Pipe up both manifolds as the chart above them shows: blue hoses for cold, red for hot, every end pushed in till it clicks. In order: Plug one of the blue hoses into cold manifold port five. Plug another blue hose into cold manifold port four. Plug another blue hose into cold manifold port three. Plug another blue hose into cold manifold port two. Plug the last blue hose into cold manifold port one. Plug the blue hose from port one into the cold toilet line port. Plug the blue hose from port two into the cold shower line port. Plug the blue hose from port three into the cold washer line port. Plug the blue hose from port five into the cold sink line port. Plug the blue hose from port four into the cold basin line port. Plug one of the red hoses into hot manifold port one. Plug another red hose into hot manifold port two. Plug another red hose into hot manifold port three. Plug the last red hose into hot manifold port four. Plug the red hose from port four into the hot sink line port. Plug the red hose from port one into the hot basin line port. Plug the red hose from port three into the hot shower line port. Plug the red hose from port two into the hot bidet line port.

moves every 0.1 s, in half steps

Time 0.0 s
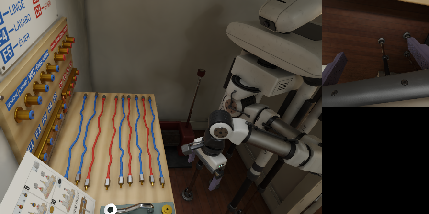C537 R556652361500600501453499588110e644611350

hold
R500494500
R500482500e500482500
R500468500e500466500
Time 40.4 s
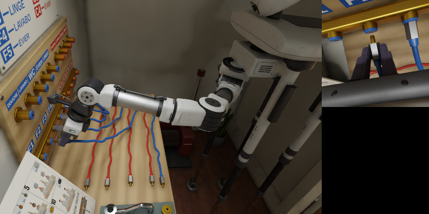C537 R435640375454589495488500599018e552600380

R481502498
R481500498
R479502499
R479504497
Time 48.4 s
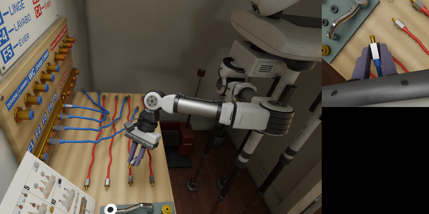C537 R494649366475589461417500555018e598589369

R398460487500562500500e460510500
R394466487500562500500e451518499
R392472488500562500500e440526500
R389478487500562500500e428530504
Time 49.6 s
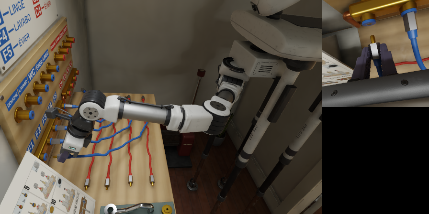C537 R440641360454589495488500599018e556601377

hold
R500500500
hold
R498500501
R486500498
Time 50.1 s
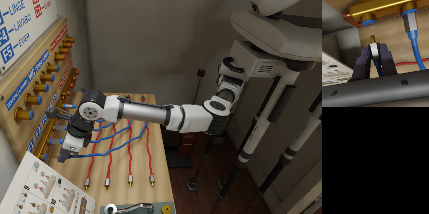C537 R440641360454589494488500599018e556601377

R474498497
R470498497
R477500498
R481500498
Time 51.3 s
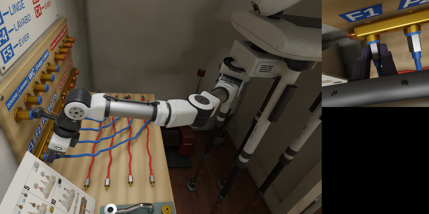C537 R432640358455589495488500599018e544602384

hold
R491502500
R501500502
R503500501
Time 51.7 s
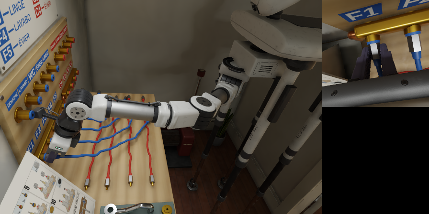C537 R432640358454588494488500599018e546602383

hold
hold
R503500501500502500511
hold
hold
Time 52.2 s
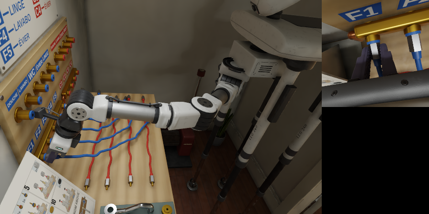C537 R432640358453588494488500599018e547602382

hold
R503496501
R512478503e513480494
R525462510500504500500
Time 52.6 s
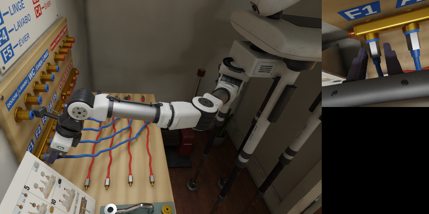C537 R433639359453588494489500599029e548601382

R548458535500518500500
R565468566501536502500
R580484592501550502500e587504455
R588494608503560501500e585516461
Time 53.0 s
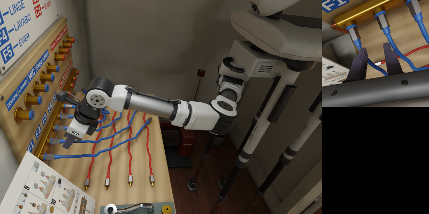C537 R446632371452588504510501599029e562599374

R593504613503564501500e577528467
R596510611504566503500e571536472
R598516610504566503500e563538478
R598518610504566500500e550542485
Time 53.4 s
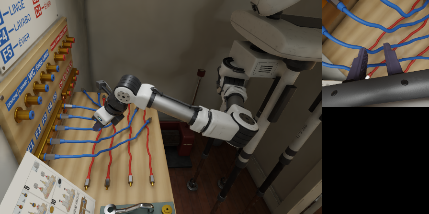C537 R463633391456587523548501588029e578605369

R600522609504566500500e541544489
R599524608504568500500e531548491
R599526608504568500500e524546495
R594526608504568500500e513546498
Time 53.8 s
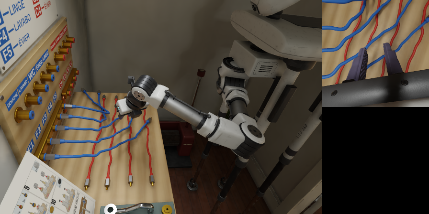C537 R485638416473585544585500552029e585614367

R588538604504568500500e501550502
R580546601504568500500e485548505
R570558595505568497500e471552509
R562568590505568497500e458550514
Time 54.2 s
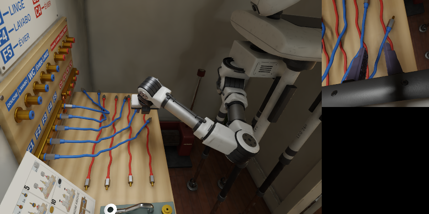C537 R502647437496584554600500507029e583624368

R548578581504558498500e459548516
R538584568502544499500e466550517
R524568546502526499500e480540514
R513548527502512499500e493528508
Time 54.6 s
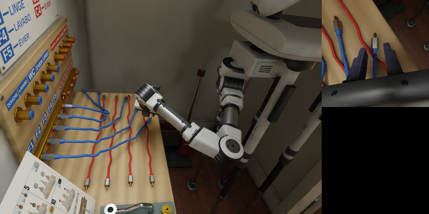C537 R510661450514583554597500476029e576633371

R505524511
hold
hold
R496512502500508500500
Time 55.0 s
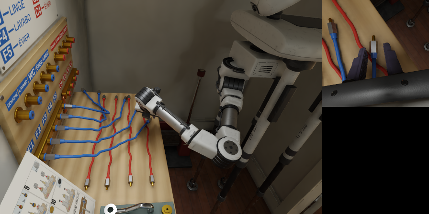C537 R511666452515583554596500473029e576635371

R496528506498518501500
R497542512498522501500
R502548517498520501500
R505542515500512500500
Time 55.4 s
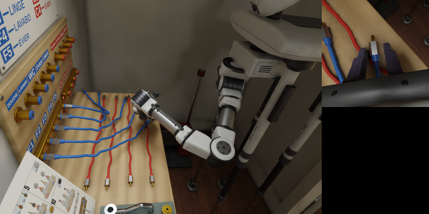C537 R510673454522583551592500460029e571638374

R507534514500506500471e495510504
R503518507
hold
hold
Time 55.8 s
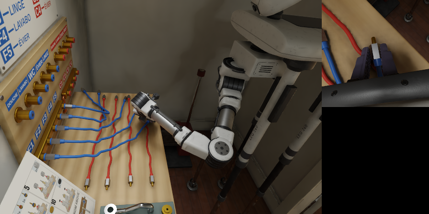C537 R510676456522583551591502458018e571639374

hold
hold
R502494495
R496470482497498495500
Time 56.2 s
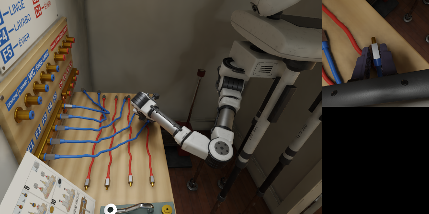C537 R510675456522583551591501458018e571639374

R483436461499482498500
R476408445502468499500e530454479
R469402435503452501500e546450476
R465406432504440500500e554456478
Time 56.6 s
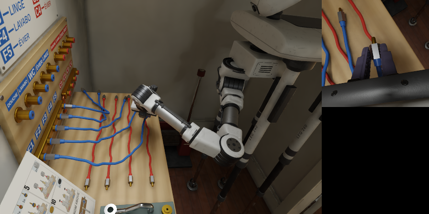C537 R506659445512583555598500478018e576631370

R465410432504434500500e557460481
R462410432503434501500e552452484
R457412434503434501500e545452487
R451414435503434501500e531448491
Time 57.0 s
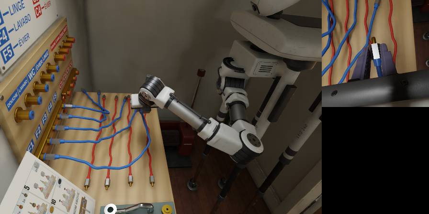C537 R497639430482581555595500531018e587621367

R444418436503434501500
R438422437504434503500
R428424439502434504500e503432501
R422426440502434504500e494420505
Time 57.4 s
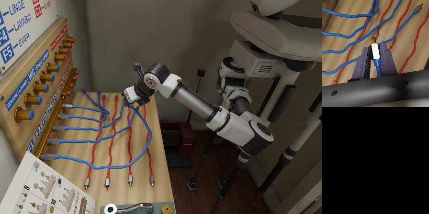C537 R483622416458580542571500571018e590609367

R416428441502434504500e483416511
R411432441502434504500e472420516
R407434441500432504500e462416523
R407434441500432504500e450416531
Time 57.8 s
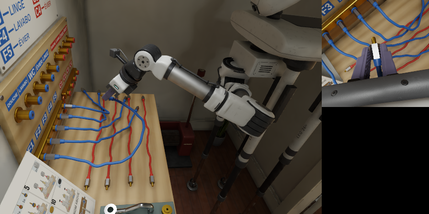C537 R467610405443579522536500593018e584592370

R406434443500436504500
R405438446499440503500e419450539
R403454456499454503500e411472541
R409472468499468503500
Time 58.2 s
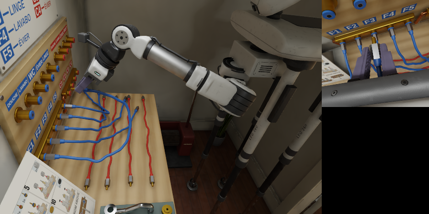C537 R445597394438578496493499600018e568581377

R429488481498484501500
R451496490
R473502495
R490502498498500501500
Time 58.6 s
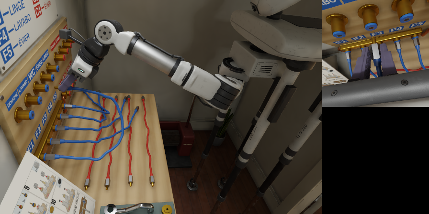C537 R436596392438578493488500599018e557580383

hold
hold
R500502500
hold
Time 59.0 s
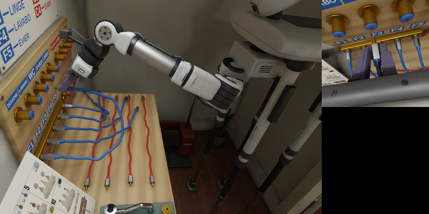C537 R436596392437578492488500599018e558580383

R500504500
hold
hold
hold
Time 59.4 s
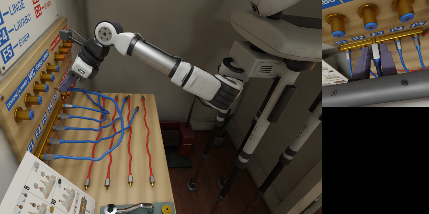C537 R436597392438578492488500599018e558580382

R486500498
R471500496
R470502497
R477502498
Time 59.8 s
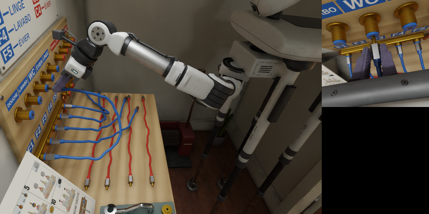C537 R431597391438578493488500599018e553581385

R481500498
R481500498
R479502497e487496511
R479502497
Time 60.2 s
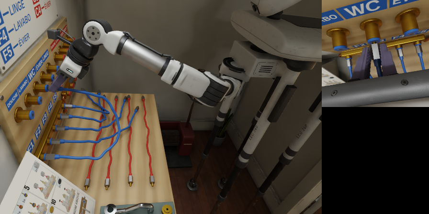C537 R429597391439579493488500599018e550581387

R477504498
R474504497
hold
hold
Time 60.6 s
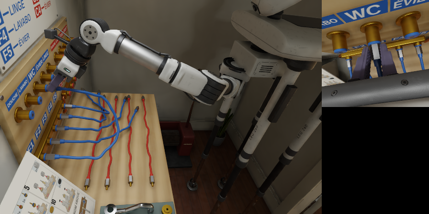C537 R428597391439579493488500599018e548581388

hold
R493502499
R502500499
R504500500
hold
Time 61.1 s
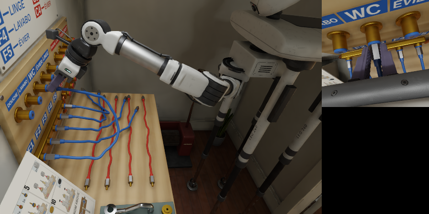C537 R428597391438578492488500599018e550581387

hold
R503500501500500500511
hold
hold
hold
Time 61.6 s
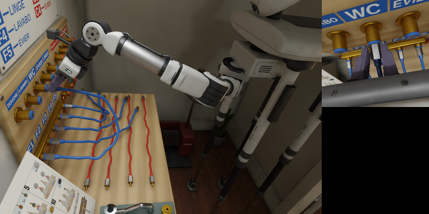C537 R428597391437577492488500599021e550581387

hold
hold
R502496499
R514482502
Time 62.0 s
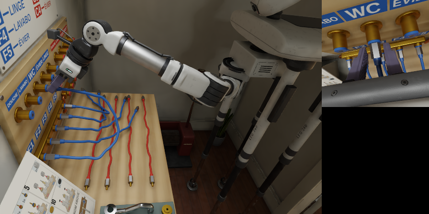C537 R429596391437578492488500599029e550581386

R533468508500502500500e517494489
R558470532501516497500e534508474
R577486558501532497500
R592506580501546497500
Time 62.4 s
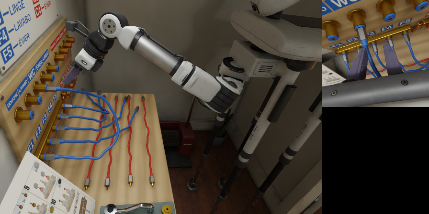C537 R439591397438578499499500600029e557582382

R599520594501556497500e561536457
R595538600500562496500
R589556601500564496500
R579576599500566496500
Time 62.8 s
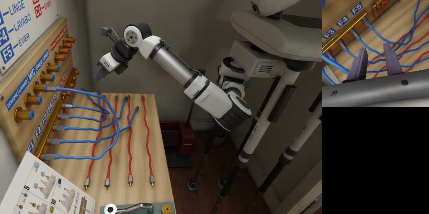C537 R461600419445579526544501590029e568592374

R570588595498568496500e503580483
R565596593498570496500e496576491
R563598594498568496500
R562600592498568496500
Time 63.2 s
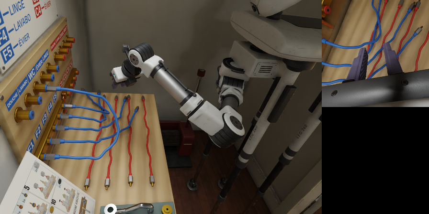C537 R474619438464581547580501559029e568608371

R559600589498568496500e470574512
R555602587498568496500e469564515
R551604582498568496500
R546608576496566497500
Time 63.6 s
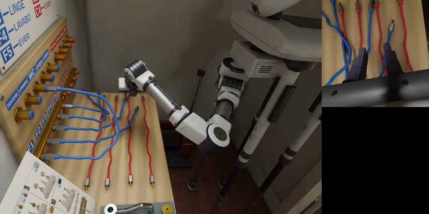C537 R485640456491582557599500515029e562623374

R539606572497564499500e454556533
R533606564497554499500e462550532
R525600552497540499500e473546527
R515580535497522499500
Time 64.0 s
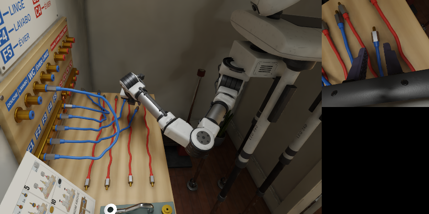C537 R491662468512583555598500480029e554634380

R508552521498510501500
R503524510
R502508504
hold
hold
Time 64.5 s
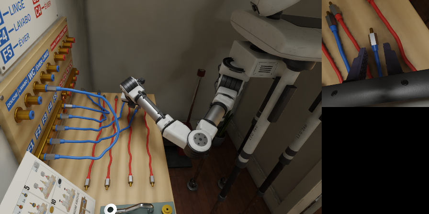C537 R492666470512583554597500478029e553638382

hold
hold
R500498500
hold
R500498500
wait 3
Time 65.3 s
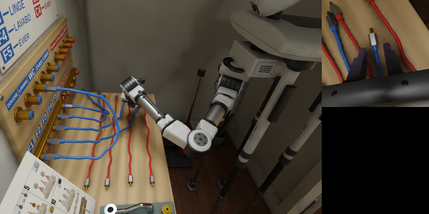C537 R492666470512583554597500478029e553638382

R500514509504500498500
R499530521505498497500
R501542529505498497500
R501544530e498524510
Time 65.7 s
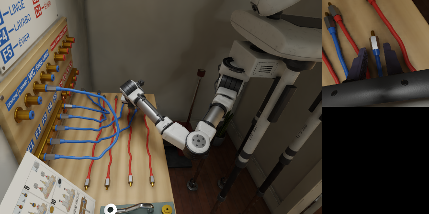C537 R492671474513581557598499479029e553642384

R503538525503500501500e501516506
R504530518503500501471e501514506
R502516508e502510504
Re499504503
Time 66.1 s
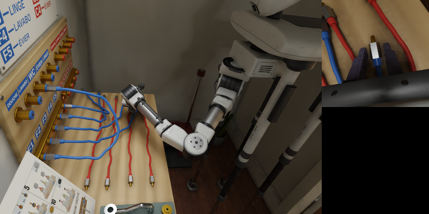C537 R492677477513580558598500478029e553645385

hold
hold
hold
hold
hold
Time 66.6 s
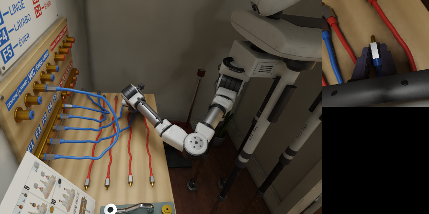C537 R492677477513580558598500479018e552645385

R499482489
R496460473500498500500
R495440444500492500500
R497432417500484500500e542468464
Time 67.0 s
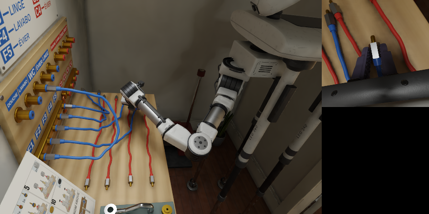C537 R492668470510580558598500482018e555642383

R503434392500474500500e569468453
R507440377500468500500e584472453
R509446371500464500500e591478458
R509446371499464498500e587476464
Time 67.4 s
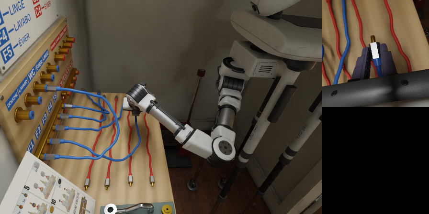C537 R493656444496581559600500506018e571637373

R509444371499464498500e580476472
R507440372500462500500e574472478
R504434376500460500500e566464481
R504428380500460500500e555456485
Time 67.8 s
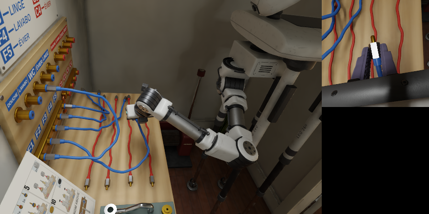C537 R494643418480580556594500533018e587631368

R501420384498460501500e543452488
R500416389498460501500e538450491
R497410393500458500500e530440492
R496406395500458500500e524440495
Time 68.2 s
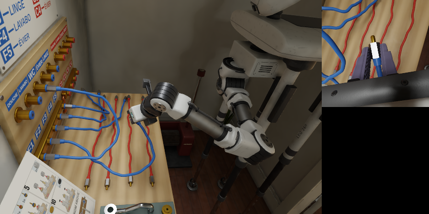C537 R495625395465581548581500559018e595620366

R496400400500458500500
R490400402498456501500e512426501
R477402407498452501500e497422504
R457404412498446501500e479420508
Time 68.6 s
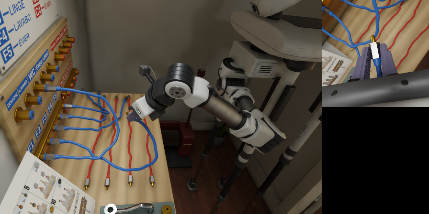C537 R491604375452581534557500582018e597605367

R428416428498440501500e460418513
R400432444498436501500e443420521
R380448463498436501500e420426528
R370462474499440503500e406436535
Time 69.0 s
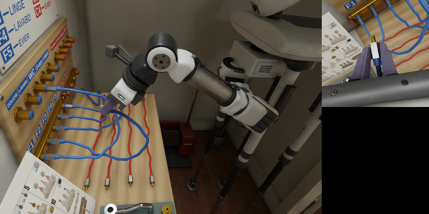C537 R471591364443581510517500599018e585589370

R376484482499450503500e407454536
R388504485498462501500e409474537
R403524487498474501500e416494532
R413536491498482501500e427506529
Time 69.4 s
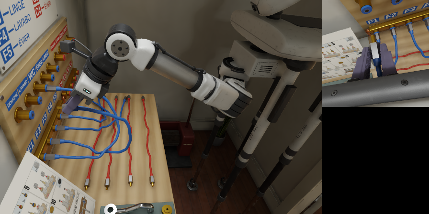C537 R449592360442581495492500600018e566582378

R433536495498490501500
R454528498498494501500
R477518498
R491508500
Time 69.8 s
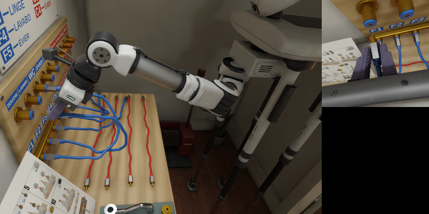C537 R441597359442581492488500599018e557584381

hold
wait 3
R499502503
hold
hold
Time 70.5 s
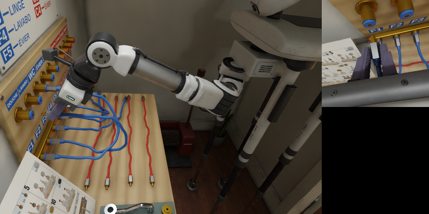C537 R441597360442581492488500599018e557584381

hold
R485500496
R469502495
R465502497
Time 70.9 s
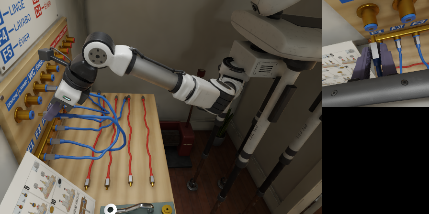C537 R438597359442581493488500599018e553585383

R474502497
R482500495
R482502500
R478502500
